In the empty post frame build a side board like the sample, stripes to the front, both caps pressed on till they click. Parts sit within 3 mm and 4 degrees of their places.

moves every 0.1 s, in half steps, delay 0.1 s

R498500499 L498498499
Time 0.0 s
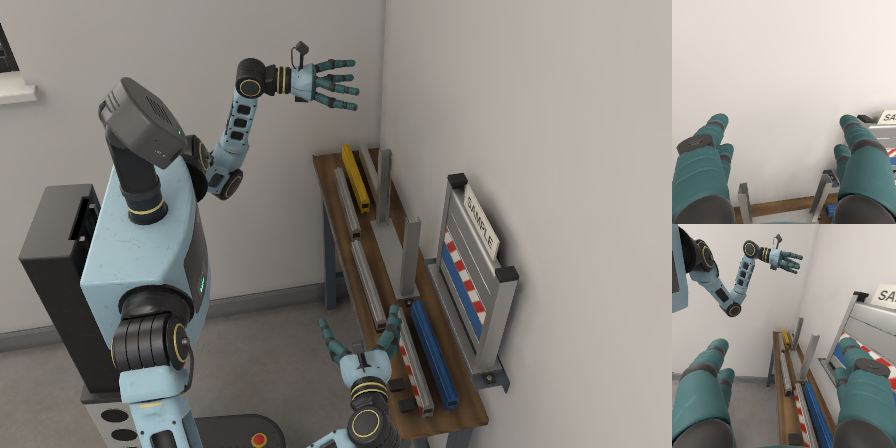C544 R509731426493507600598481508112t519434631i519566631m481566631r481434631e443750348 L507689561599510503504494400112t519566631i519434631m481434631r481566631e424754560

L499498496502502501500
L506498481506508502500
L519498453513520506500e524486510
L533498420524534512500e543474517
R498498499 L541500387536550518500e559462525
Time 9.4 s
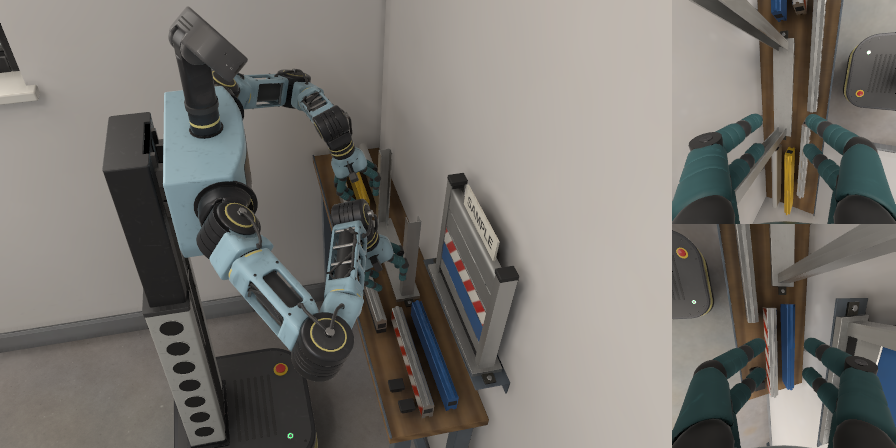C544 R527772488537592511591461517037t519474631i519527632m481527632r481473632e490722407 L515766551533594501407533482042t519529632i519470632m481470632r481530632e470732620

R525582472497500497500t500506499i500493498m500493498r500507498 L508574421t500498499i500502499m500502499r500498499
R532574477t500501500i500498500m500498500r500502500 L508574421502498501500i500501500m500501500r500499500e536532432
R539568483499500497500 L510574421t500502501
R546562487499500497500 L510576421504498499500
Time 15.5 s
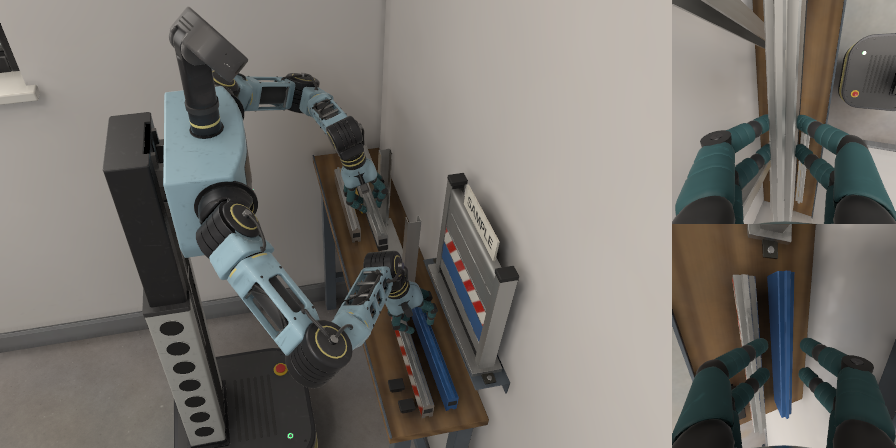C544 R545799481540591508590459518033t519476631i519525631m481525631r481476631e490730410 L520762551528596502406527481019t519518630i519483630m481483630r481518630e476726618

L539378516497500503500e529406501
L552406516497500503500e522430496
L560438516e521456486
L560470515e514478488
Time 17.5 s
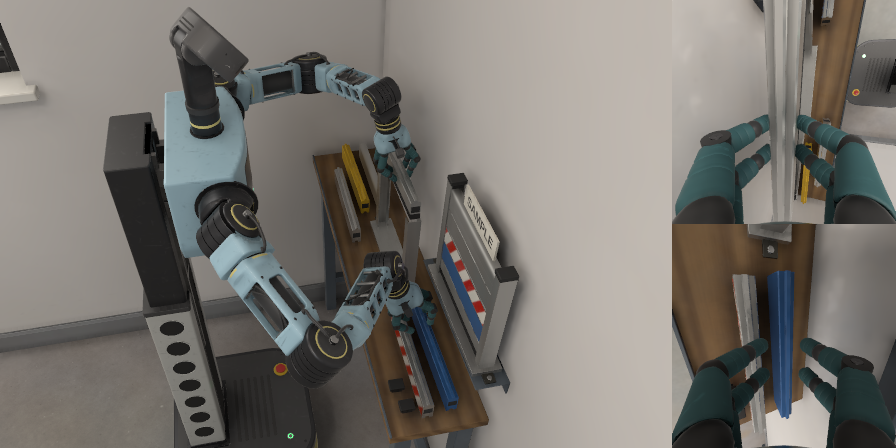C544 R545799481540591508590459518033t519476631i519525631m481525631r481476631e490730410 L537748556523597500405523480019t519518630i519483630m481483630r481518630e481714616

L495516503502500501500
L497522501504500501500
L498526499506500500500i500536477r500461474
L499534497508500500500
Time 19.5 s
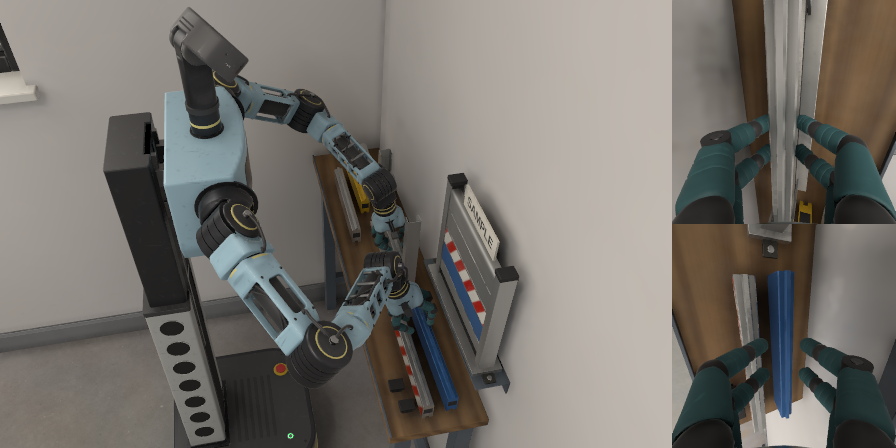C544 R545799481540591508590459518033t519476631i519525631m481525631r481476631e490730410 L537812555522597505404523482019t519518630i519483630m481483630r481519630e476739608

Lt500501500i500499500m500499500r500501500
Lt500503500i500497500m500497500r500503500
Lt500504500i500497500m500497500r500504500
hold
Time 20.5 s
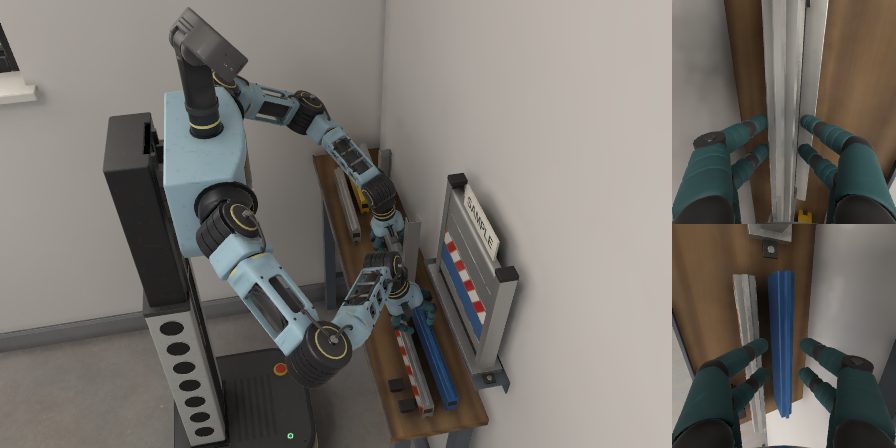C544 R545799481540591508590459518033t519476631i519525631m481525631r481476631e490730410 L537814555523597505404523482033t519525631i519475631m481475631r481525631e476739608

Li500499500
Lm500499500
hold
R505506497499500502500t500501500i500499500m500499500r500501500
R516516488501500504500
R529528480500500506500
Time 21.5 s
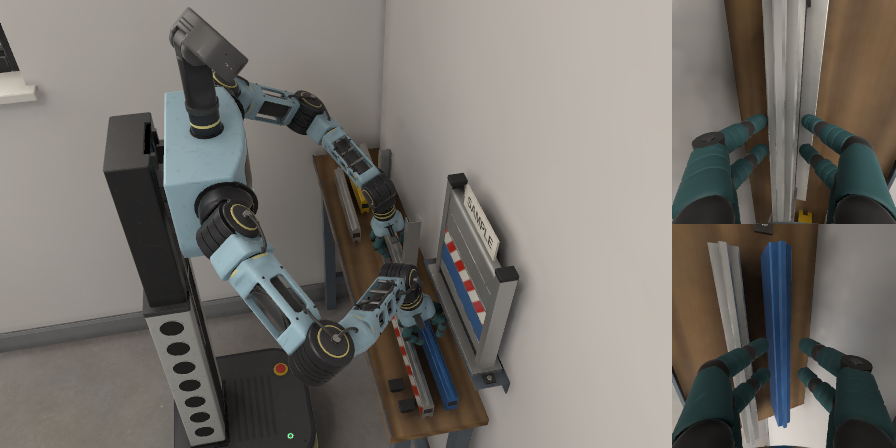C544 R551805476535593507592464518030t519477631i519523631m481523631r481477631e491731412 L537814555523597505404523482035t519526631i519474631m481474631r481526631e476739608

R516540476498500512500
R510534486497500516500
R509526492496500520500
R505518497496500520500e525504529
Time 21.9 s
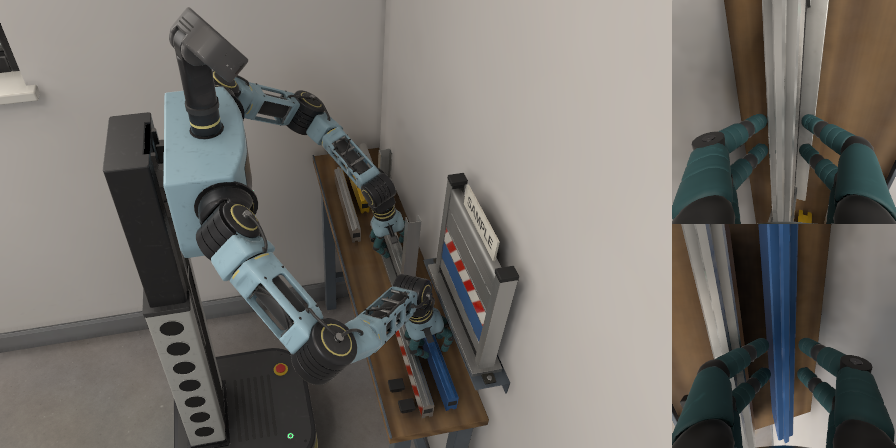C544 R554813472528596506594472519030t519477631i519523631m481523631r481477631e492733414 L537814555523597505404523482035t519526631i519474631m481474631r481526631e476739608

hold
R500504500498500506500
hold
Rt500505500i500495500m500495500r500505500
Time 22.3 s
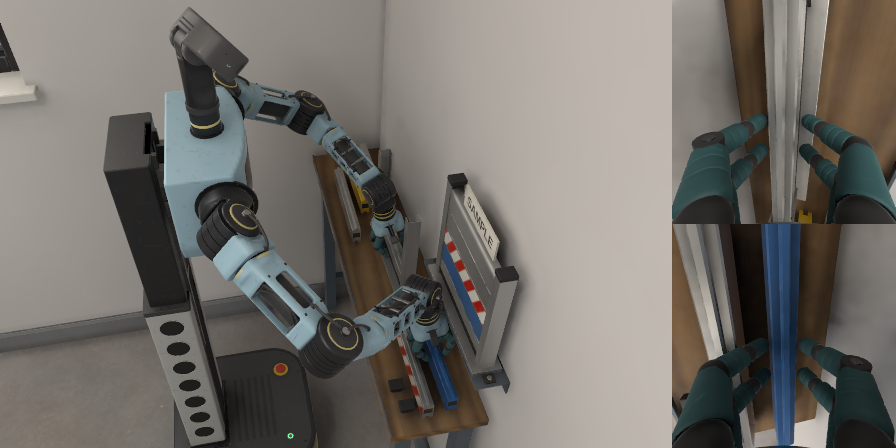C544 R555815472520598505596479519030t519477631i519523631m481523631r481477631e495733417 L537814555523597505404523482035t519526631i519474631m481474631r481526631e476739608

hold
R497498501t500505500i500495500m500495500r500505500
Rt500501500i500499500m500499500r500502500
Rt500511496i500483494m500483494r500517494
Rt500521490i500469484m500469484r500531484
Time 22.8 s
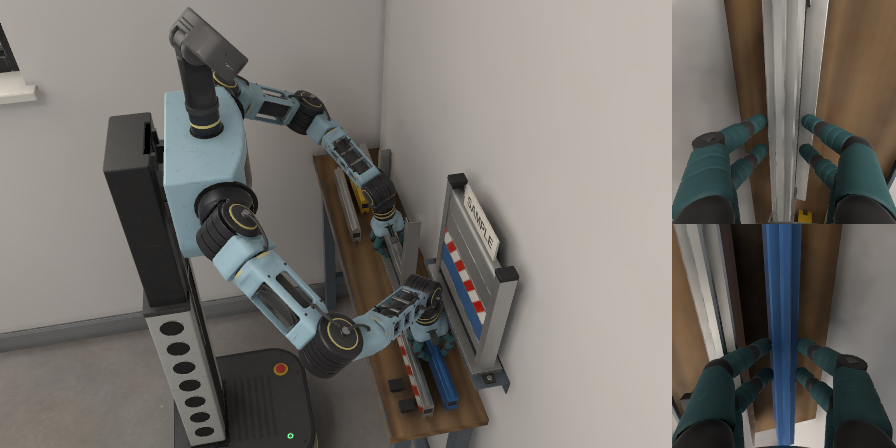C544 R555815472520598504596479519024t519480632i519520632m481520632r481480632e495733417 L537814555523597505404523482035t519526631i519474631m481474631r481526631e476739608

Rt500524487i500464479m500464479r500535479
Rt500522489i500467481m500467481r500533481
Rt500521490m500468482
Rt500522489i500466480m500466480r500534480
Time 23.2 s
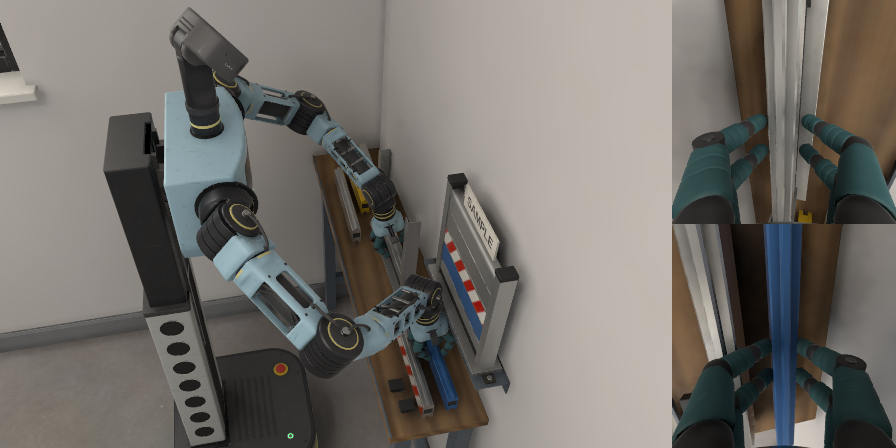C544 R555815472520598504596479519019t519483630i519518631m481518631r481483631e495733417 L537814555523597505404523482035t519526631i519474631m481474631r481526631e476739608

Rt500523489i500465479m500465479r500535479
hold
R496494501501500498500 L497494501
R488476498502500488500 L498474499
R480456496504500480500 L496450501t500501500i500498500m500499500r500502500
R474436496505500476500 L483424507
R470426495504500480500 L464408516i500499500r500501500
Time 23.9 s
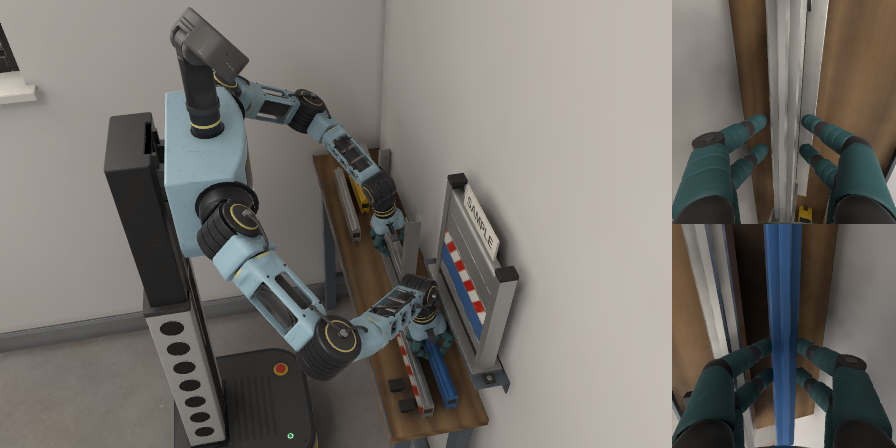C544 R554812472525597505595474519019t519483630i519517631m481518631r481483631e493732414 L537810555523597505404523482036t519526631i519474631m481474631r481526631e476738609

R462426494 L439404527501500498500
R454432494 L420408540
R452430493500500500500 L408420555501500496500e442458580
R455422497501500504500 L407432572501500496500
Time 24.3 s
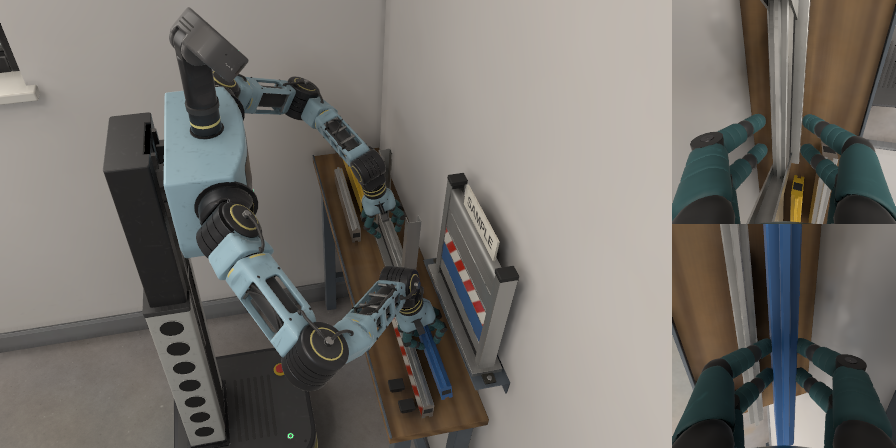C544 R548800471534594507592466518019t519483630i519517631m481518631r481483631e488726407 L529795559524597505405525482038t519527631i519473631m481473631r481527631e471733618

R460404500500500506500 L411450590501500496500
R462386507501500511500 L421466605501500496500
R463378526500500513500 L430482618501500496500
R464378548500500513500 L437494627
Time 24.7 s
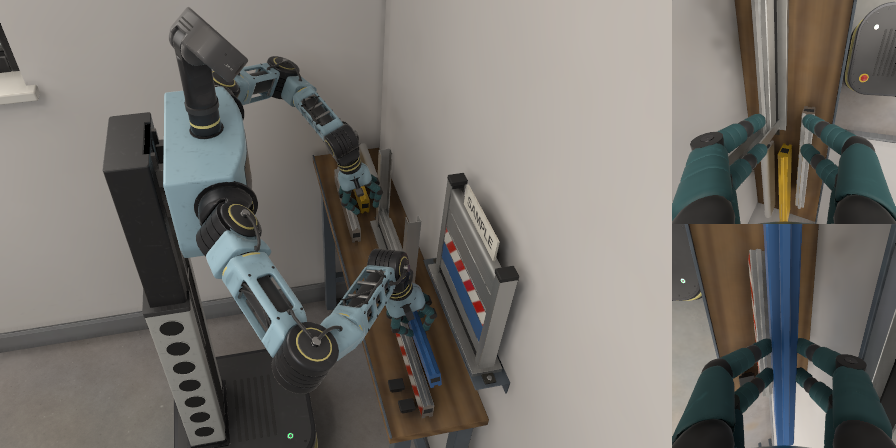C544 R541785470532595507593468518019t519483630i519517631m481517631r481483631e484720402 L515786572528596505406528482038t519527631i519473631m481473631r481527631e457725633

R468392576501500511500e557494541 L443504629501500496500
R471410600499500510500e579504564 L450512627501500496500
R475426616500500508500 L456520620501500496500
R476434624500500508500 L464526610503500497500
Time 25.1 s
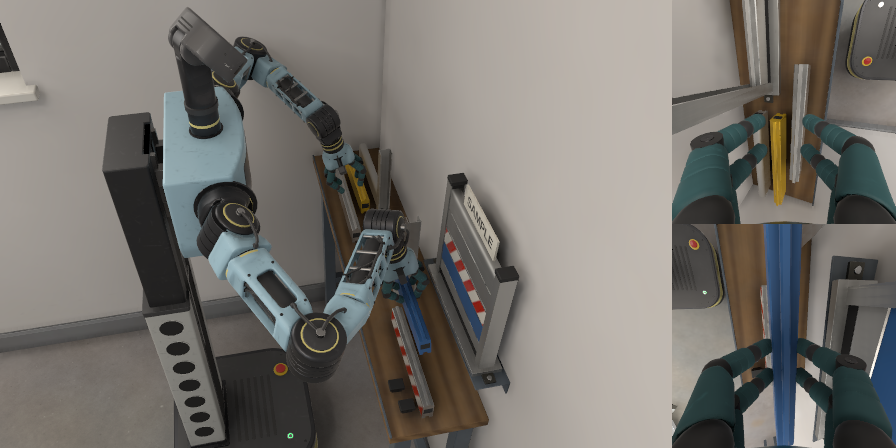C544 R536767481526596508595473518019t519483630i519517631m481517631r481483631e491718407 L506785593530595505406531482038t519527631i519473631m481473631r481527631e435716642

R475438628500498506500 L473526588
R475438628500498506500 L480524565
R473440626501500504500 L488516538501498498500
R473440626503500505500e559466621
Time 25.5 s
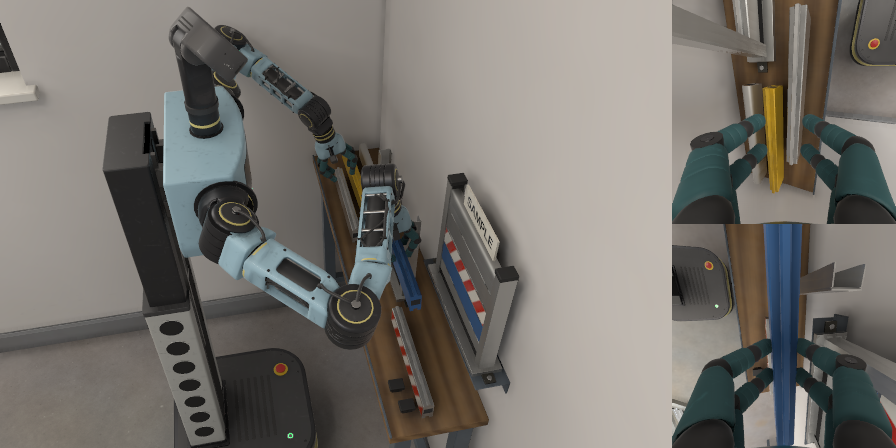C544 R532757502521597507596478518019t519483630i519517631m481517631r481483631e506720425 L501790609532595506407532483038t519527631i519473631m481473631r481527631e423709643

R474440624503500505500e549448620
R476440624503500505500e539434619 L498498499
R478440625503500505500e526436619
R481444622503500505500e514442624
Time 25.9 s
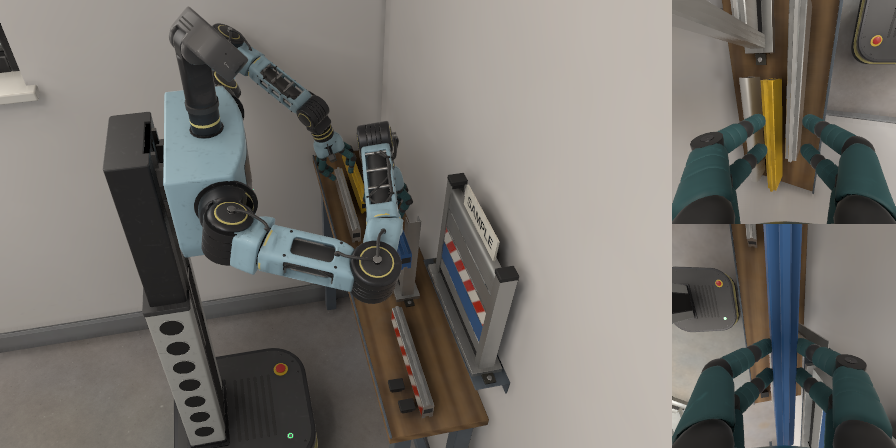C544 R528746526518598508597481518019t519483630i519517631m481517631r481483631e516710451 L501791612532595506407533482038t519527631i519473631m481473631r481527631e422708643

R495456610e504456610
R510470595501500503500
R530484578
R542496566
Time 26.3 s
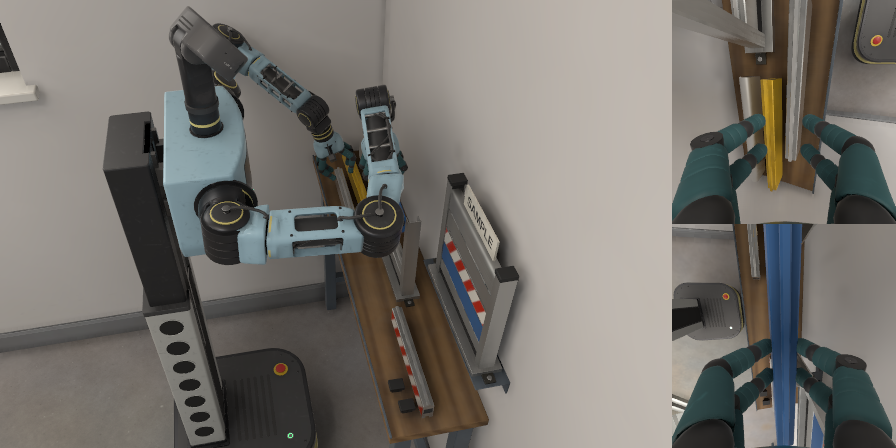C544 R527739543515599507597484518019t519483630i519517631m481517631r481483631e517705465 L501791612532595506407533482038t519527631i519473631m481473631r481527631e422708643

R547504552
R542506540
R528504523
hold
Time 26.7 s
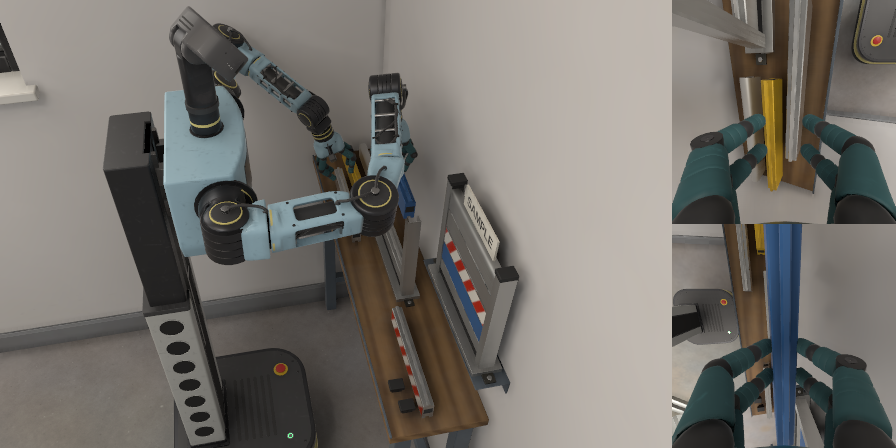C544 R535740554514599507597485518019t519483630i519517631m481517631r481483631e515703477 L501791612532595506407533482038t519527631i519473631m481473631r481527631e422708643

hold
hold
hold
hold
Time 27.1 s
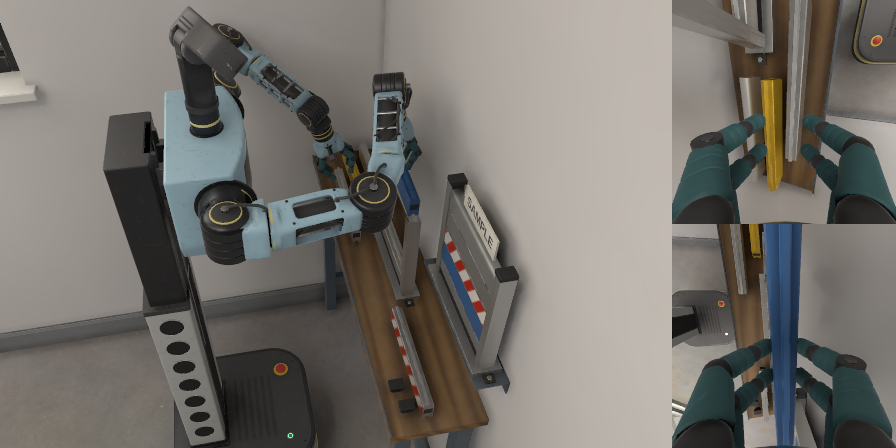C544 R536740555515599508597484518019t519483630i519517631m481517631r481483631e515703477 L501791612532595506407533482038t519527631i519473631m481473631r481527631e422708643

hold
hold
R498498493 L497498495
L498498493
hold
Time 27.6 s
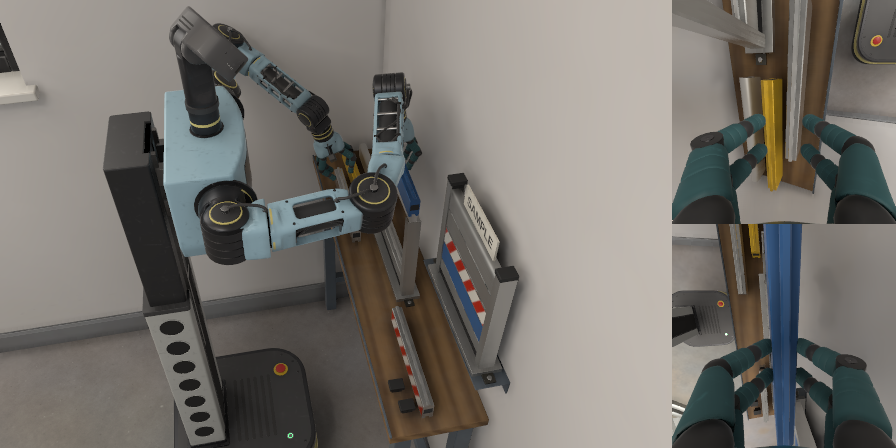C544 R536740555515599508597484518019t519483630i519517631m481517631r481483631e515703477 L501791612532595506407533482038t519527631i519473631m481473631r481527631e422708643

hold
hold
hold
R501506498
R501514498
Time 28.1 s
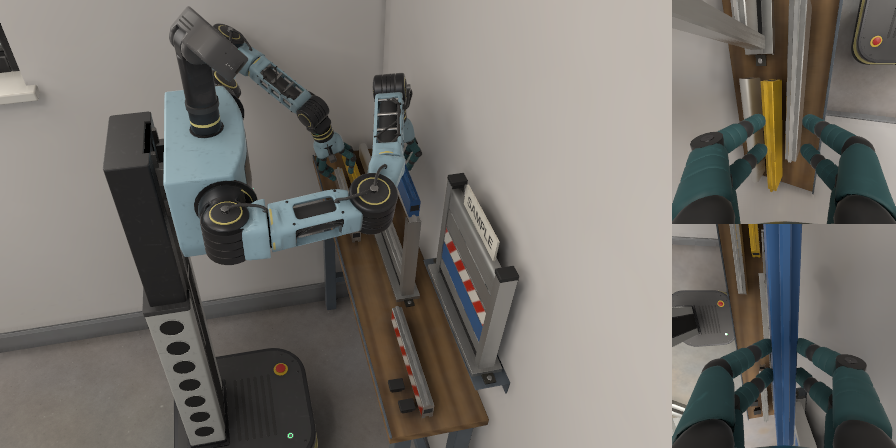C544 R537740555515599508597484518019t519483630i519517631m481517631r481483631e515703476 L501791611532595506407533482038t519527631i519473631m481473631r481527631e422709643

R501520498
R499520497t500522490
R499518497
R499516496
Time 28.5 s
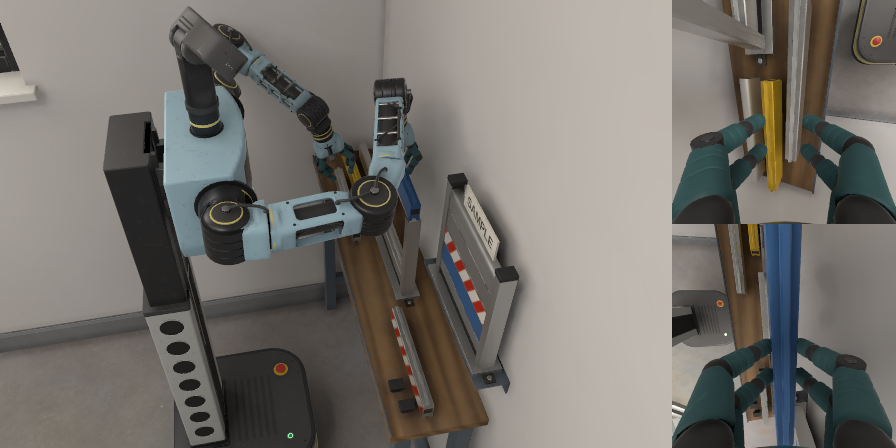C544 R537744555515599508597484518019t519483630i519517631m481517631r481482631e515705476 L501791611532595506407533482038t519527631i519473631m481473631r481527631e422709643

R498514493
R499514491500498500500
R498514493
R497516495498500499500
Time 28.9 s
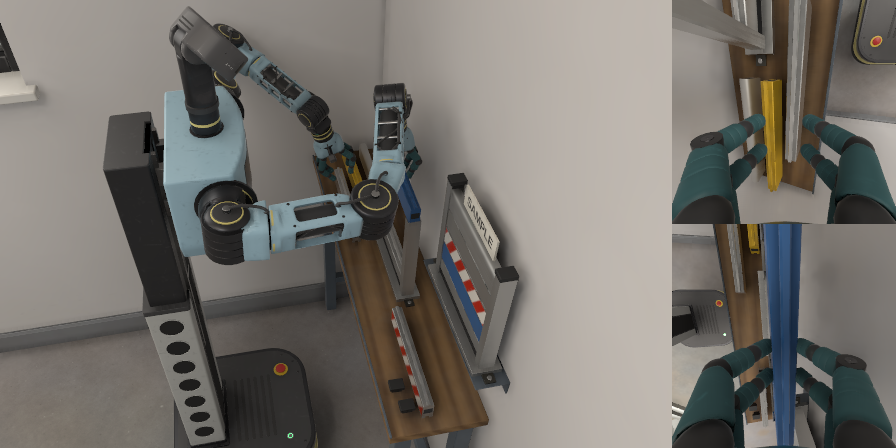C544 R537747554515599508597484518019t519483630i519517631m481517631r481482631e515707475 L501791611532595506407533482038t519527631i519473631m481473631r481527631e422709643

R499522497496500499500
R498528499494500498500
R497536501492500498500
R497542501492500498500
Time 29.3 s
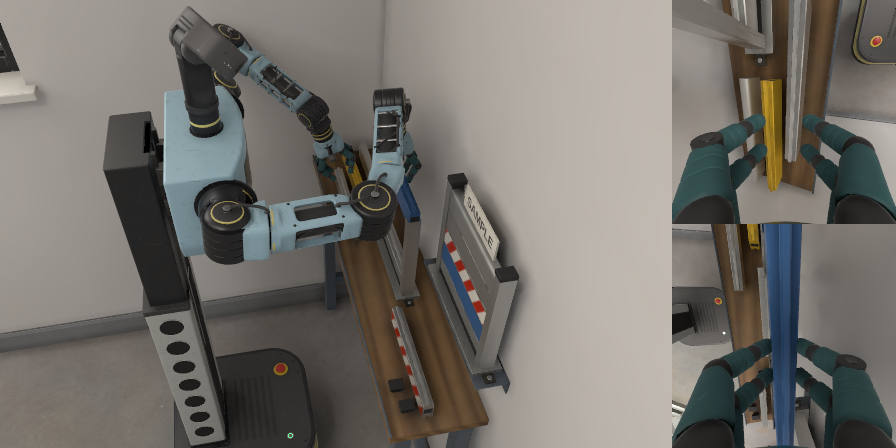C544 R537751555515599505597484519019t519483630i519517631m481517631r481482631e515708476 L500791612532595506407533482038t519527631i519473631m481473631r481527631e422709643

R497550501
R496560499e496522505
R496580499e496532501
R497600497e494540498
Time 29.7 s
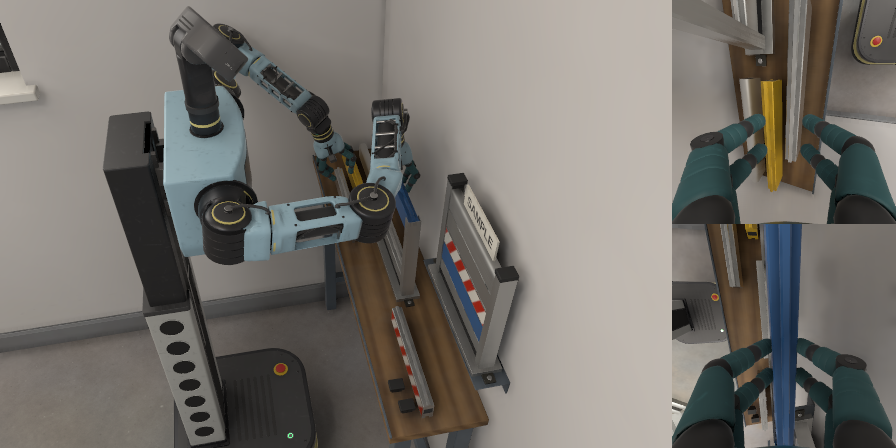C544 R537762555516599502597484519019t519483630i519517631m481517631r481482631e514712478 L501791611532595506407533482038t519527631i519473631m481473631r481527631e422709643

R497614497
R497618497
R496616499
R496608499
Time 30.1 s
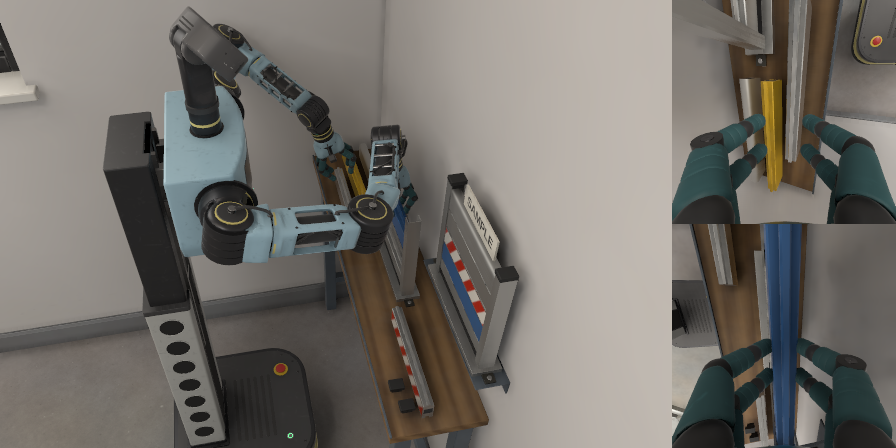C544 R537781555516599502597484519019t519483630i519517631m481517631r481482631e512721479 L501791611532595506407533482038t519527631i519473631m481473631r481527631e422709643

R497592497
R497574497
R499558497
R499546497t500517493i500472485m500472485r500528485
